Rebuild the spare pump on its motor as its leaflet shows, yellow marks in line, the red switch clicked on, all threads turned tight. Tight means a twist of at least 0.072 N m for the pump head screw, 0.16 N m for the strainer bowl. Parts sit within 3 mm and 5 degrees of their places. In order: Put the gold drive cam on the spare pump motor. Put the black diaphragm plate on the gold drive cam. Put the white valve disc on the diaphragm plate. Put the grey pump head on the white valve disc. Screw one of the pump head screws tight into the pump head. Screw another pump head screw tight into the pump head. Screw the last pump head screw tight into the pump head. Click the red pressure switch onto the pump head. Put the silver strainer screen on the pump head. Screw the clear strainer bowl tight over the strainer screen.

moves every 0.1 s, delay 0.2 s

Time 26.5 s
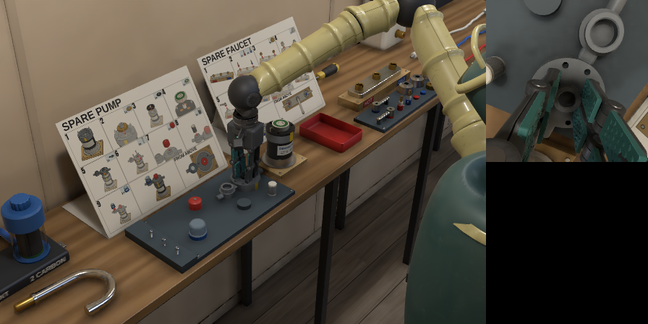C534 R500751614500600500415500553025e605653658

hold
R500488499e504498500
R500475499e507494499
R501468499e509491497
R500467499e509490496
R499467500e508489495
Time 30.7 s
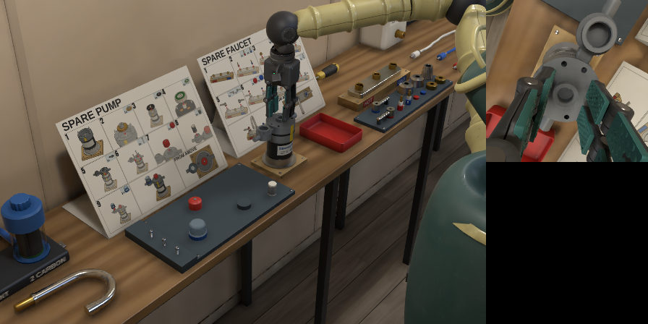C534 R523719642500600500415500552036e642656666

R467503456500496500500e458483485
R468505455500496500500e458486484
R468506455500496501500e457487482
R467509456500496501500e458490482
R467511456500496501500e457493482
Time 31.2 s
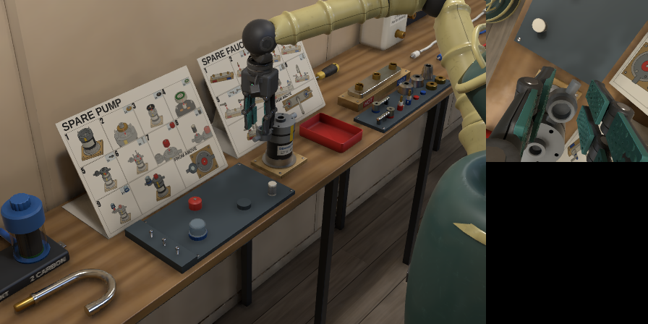C534 R507718620501600500411501546036e623647659

R469513457499496500500e457495481
R469515457499496500500e457497480
R468515457500496501500e457499479
R468516457500496501500e457501478
R468516457499496501500e458502476
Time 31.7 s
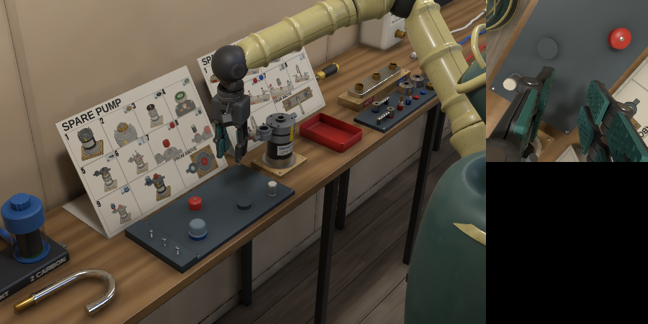C534 R490725597501600500408501539036e599643648

R469516458499496501500e459504475
R469516458500496501500e459506474
R469515457500496501500e459507472
R469516458500497501500e460509471
R468516458499497501500e461511470
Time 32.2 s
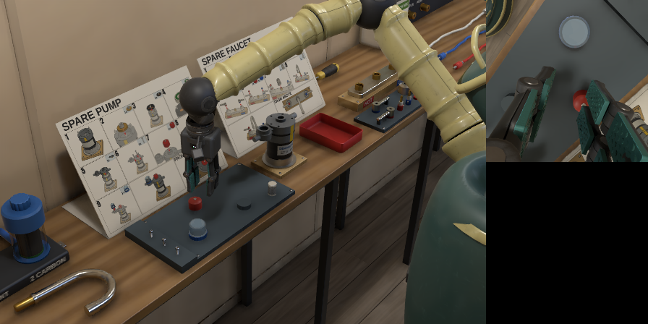C534 R475733576501600500406500533036e575644634

R468516457499496501500e462512469
R469516458500496501500e463514468
R472516463500496501500
R478516472
R487511483500499501500
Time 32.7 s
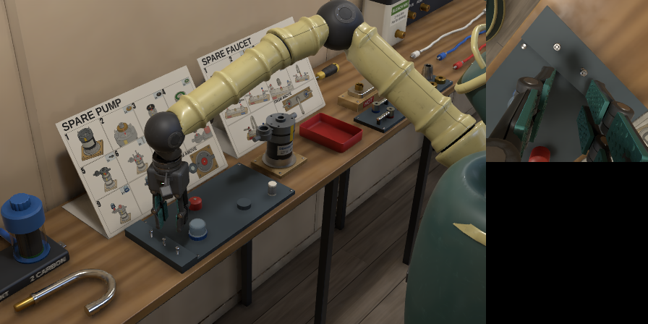C534 R456743551501600500403501526036e554650617

R495505493500499501500
R499500498
hold
hold
R500508500500500500490
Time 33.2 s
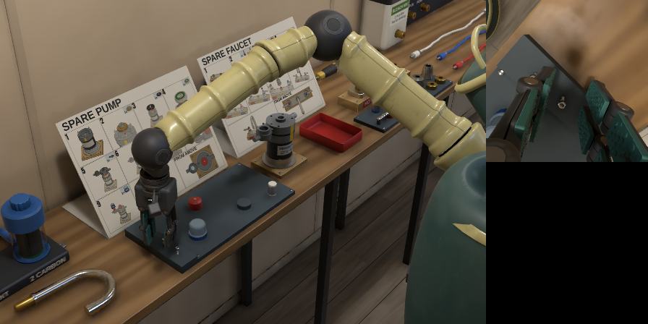C534 R451747544500600500403500523036e547654610

R501515500
R501512500
R500504500
hold
hold
